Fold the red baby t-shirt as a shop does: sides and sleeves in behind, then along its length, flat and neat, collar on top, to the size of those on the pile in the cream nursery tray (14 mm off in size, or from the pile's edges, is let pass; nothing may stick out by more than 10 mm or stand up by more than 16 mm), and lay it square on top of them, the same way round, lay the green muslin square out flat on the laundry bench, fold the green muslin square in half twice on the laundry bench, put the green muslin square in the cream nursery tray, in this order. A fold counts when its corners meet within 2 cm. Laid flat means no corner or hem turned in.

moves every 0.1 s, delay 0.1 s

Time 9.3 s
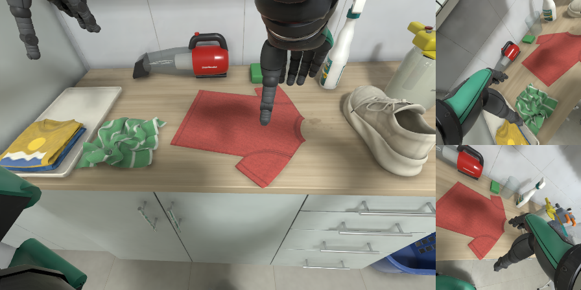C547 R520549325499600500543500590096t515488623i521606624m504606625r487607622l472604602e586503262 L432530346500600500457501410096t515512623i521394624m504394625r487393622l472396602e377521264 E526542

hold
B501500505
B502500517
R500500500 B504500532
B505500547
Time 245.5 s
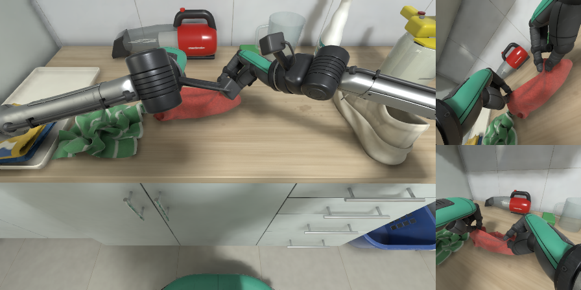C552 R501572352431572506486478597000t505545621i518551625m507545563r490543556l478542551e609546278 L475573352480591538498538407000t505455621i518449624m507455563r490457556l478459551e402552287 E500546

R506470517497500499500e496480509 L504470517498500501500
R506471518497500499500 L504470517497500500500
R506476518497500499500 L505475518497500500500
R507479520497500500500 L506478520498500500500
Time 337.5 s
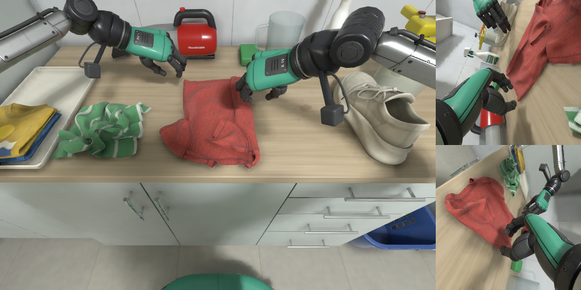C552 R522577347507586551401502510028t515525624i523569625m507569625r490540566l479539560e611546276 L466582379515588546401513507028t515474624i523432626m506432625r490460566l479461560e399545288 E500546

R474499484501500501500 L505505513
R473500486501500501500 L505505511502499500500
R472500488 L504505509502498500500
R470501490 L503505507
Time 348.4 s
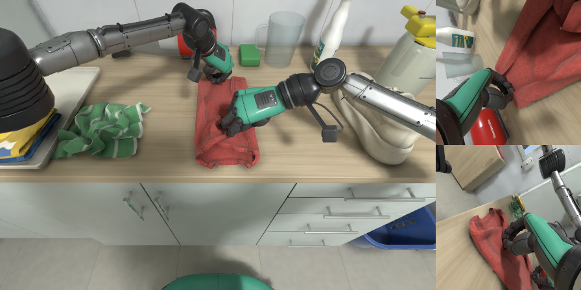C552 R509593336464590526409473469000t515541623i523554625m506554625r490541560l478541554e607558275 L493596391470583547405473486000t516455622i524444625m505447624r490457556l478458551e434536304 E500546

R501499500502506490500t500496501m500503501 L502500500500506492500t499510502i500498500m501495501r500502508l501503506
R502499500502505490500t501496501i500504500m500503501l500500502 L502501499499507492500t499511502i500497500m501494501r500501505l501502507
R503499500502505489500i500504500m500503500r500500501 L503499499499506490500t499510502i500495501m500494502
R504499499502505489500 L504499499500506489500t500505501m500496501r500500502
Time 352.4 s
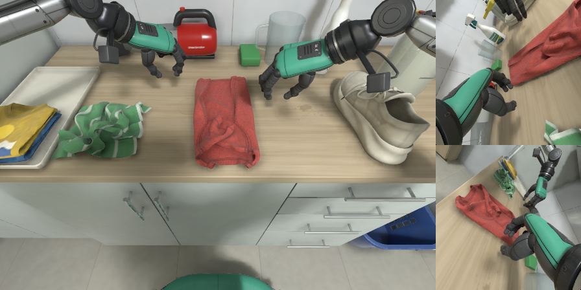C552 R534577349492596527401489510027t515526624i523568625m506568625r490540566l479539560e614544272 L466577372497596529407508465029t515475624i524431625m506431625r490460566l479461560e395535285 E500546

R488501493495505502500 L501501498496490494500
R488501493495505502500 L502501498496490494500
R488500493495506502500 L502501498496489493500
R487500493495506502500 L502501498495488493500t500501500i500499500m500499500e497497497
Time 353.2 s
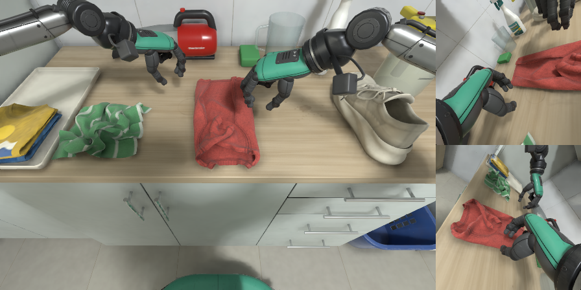C552 R523579343490599514405487529027t515526624i523568625m506568625r490540566l479539560e612544275 L468579370510598516427518434031t514476624i524430625m506430625r490460566l479461560e392535283 E500546

R487502495494507503500 L504503498495487492500
R487502495494507502500 L504503498495487492500t500501500m500499500
R487502496494507502500 L505503497494487492500t500501500
R487503497494507503500 L505504497494486492500
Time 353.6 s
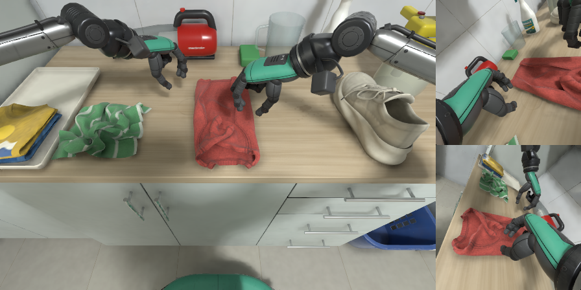C552 R517580340488599505410487540027t515526624i523568625m506568625r490540566l479539560e610545277 L470581369519598511444520420033t515477624i524429625m506429625r490460566l479461560e391536282 E500546

R487504497494507503500 L505504497494486492500
R488504497494507502500 L505505497494486492500t500501500i500499500e499500499
R489503498494507502500 L506505497494486492500
R489504500494508503500 L506505497494486491500t500501500i500499500m500499500
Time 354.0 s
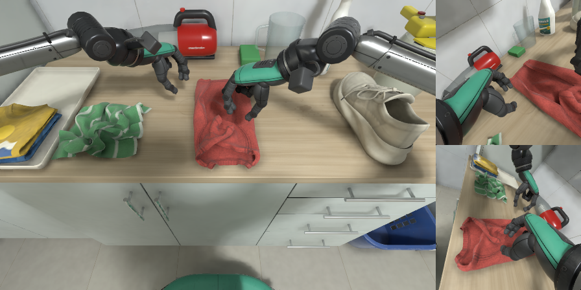C552 R511581339484599498415488551027t515526624i523568625m506568625r490540566l479539560e608546279 L473583368529595508465518408034t515478624i524429625m507429625r490460566l479461560e391537281 E500546

R489505501494508503500 L506505496494486491500
R489505501494507503500 L506505496494486492500
R490505502494507502500 L507506497495486492500
R490506503495506502500 L508508497496488493500
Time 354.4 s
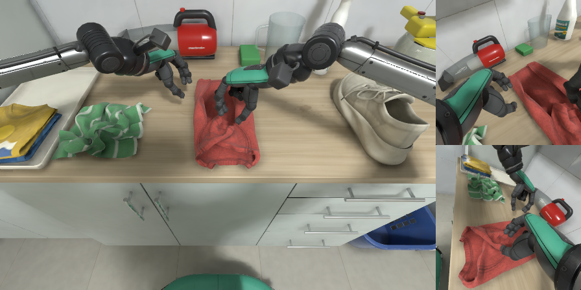C552 R506584339479597490422490562027t515526624i523568625m506568625r490540566l479539560e605548282 L476585366540591507487513402035t515478624i524428626m507428626r490460566l479461560e391539281 E500546

R489511503e493502506 L509511498497493496500
R489516503499501500500 L511513499
R490517503 L512515499
R492517503t500498500i500501500m500501500 L512514500t500501500i500499500
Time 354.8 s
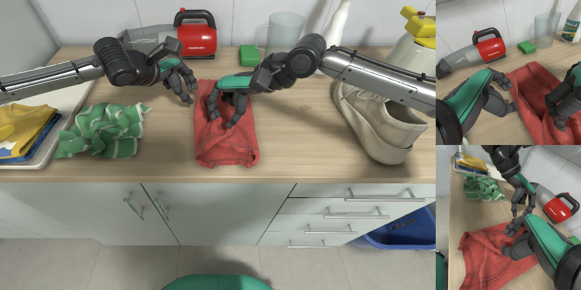C552 R502589341478597487425491565027t515526624i523568625m506568625r490540566l479539560e602549284 L481590366544590507497510401035t515478624i524428626m507428626r490460566l479461560e393543282 E500546

R495512501500503500500 L510511501
R500506500500506500500t500497500i500502500m500502500 L508507500500501500500m500499500
R503503500500507500500i500502500m500502500 L505503500e503498504
R504503500500507499500t501498500i500502500m500502500 L504503500
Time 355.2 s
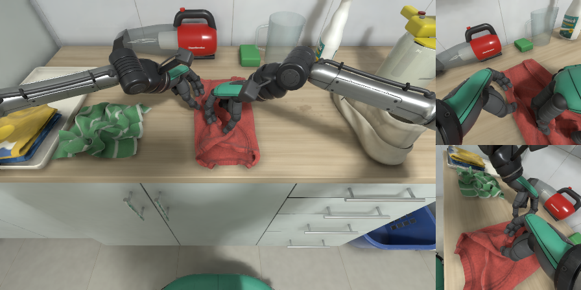C552 R500594341477597488429492569031t514524625i523570625m506570625r490540566l479539560e600552285 L485595366544590507496509401037t515479624i524427626m507427626r490460566l479461560e396545284 E500546

R505502500499508499500t501498500i500502500m500502500 L504502500499501500500
R505501500499508499500t500498500i500502500m500502500 L504502500t500501500
R505501499499508499500t500497500i500503500m500502500 L504501501
R505501499499507499500m500502500 L504501500
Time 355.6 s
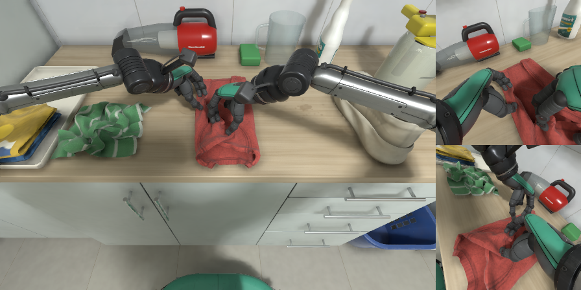C553 R502594341477597489436493577035t515522624i524572625m506572625r490540566l479539560e602552284 L486595366544590506495509401037t515479624i524427626m507427626r490460566l479461560e397544286 E500546

R505500499499505499500t500497500i500502500m500502500 L504501500
R504501499500504499500i500502500m500502500 L504501500500501500500i500499500m500499500
R504501500500504500500t500498500i500502500m500503500 L504501500
R504500499499504500500t500498500i500502500 L504500500
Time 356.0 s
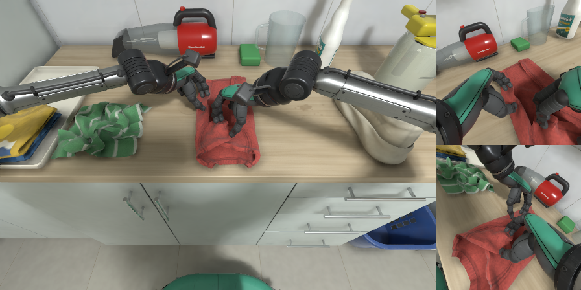C553 R504595341477597491444495582041t515519624i524575625m506575625r490540566l479539560e603552283 L488596366544590505494509401038t515480624i524427626m507427625r490460566l479461560e399545287 E500546

R503500499500504500500t500498500i500502500m500502500 L504500500499500500500
R503500499500504500500t500498500i500502500m500502500 L503500500t500501500
R504500500500503499500t500498500i500502500e502496499 L503500500
R503500500500503499500t500498500i500502500m500502500 L504500500
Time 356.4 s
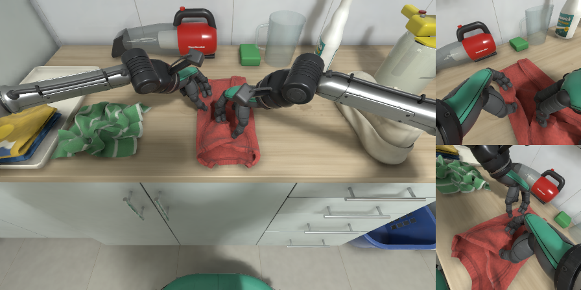C553 R506595341477597491449495586046t515517624i524577625m506578625r490540566l479539560e604552282 L490596366544590504494508400039t515480624i524426626m507426625r490460566l479461560e400545288 E500546

R502500499500503500500 L504500500500501500500
R503500499499503500500t500498500i500502500m500502500 L503500500
R503499500 L502500500
R502499500500502500500 L502500500
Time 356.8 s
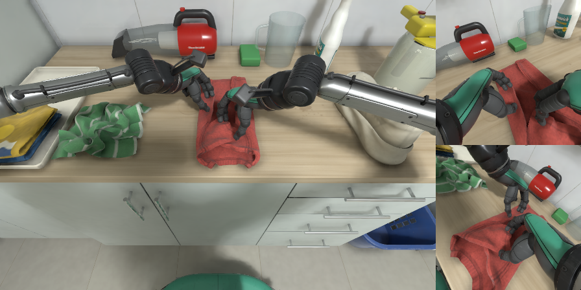C552 R507595341477597492452496588050t515515624i524579625m507580625r490540566l479539560e605551281 L491596366544590504493508401039t515480624i524426626m507426625r490460566l479461560e401545288 E500546

R501500499
hold
hold
hold
R501496500 L500496500
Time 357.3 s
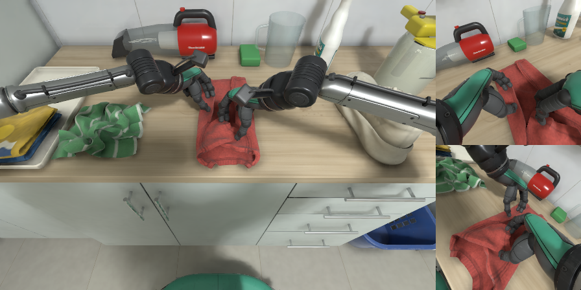C552 R507595341477597492454496589051t515514624i524580625m507580625r490540566l479539560e605551281 L492597366544590504493508401039t515480624i524426626m507426625r490460566l479461560e401546289 E500546

R501493499 L500492500
R502490499 L500490500
R502490500 L500489500
R502490500 L500489500
